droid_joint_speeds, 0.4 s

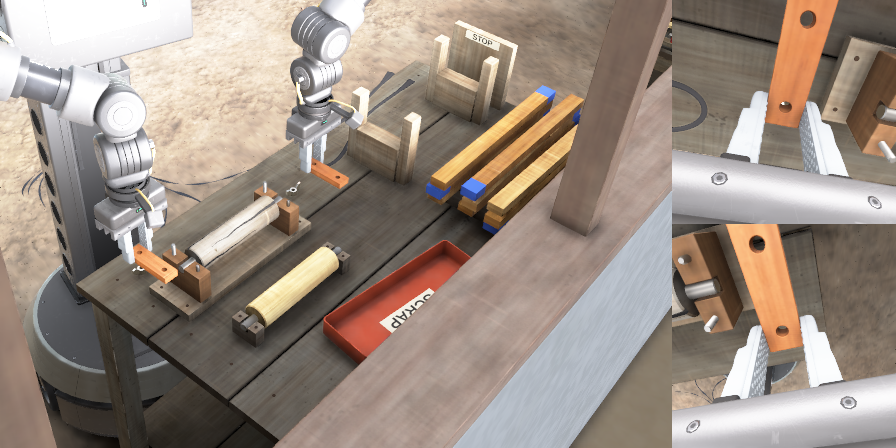R joints 106 14 -121 101 -60 11 -22, 515 -132 140, 0 0 -100, 29 -96 0, 28. L joints 102 40 -122 124 -65 -5 7, 426 276 108, 0 0 -100, 29 -96 0, 28. Torso joints 758. Base. Camera 1535 -482 1164, -59 44 -67, 56 83 6

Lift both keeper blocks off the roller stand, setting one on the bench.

[-0.01, 0.00, -0.01, 0.02, 0.00, -0.03, 0.01, 1.00, -0.44, -0.06, -0.09, -0.30, 0.23, -0.33, -0.25, 1.00, 0.009, 0.000, 0.000, 0.000]
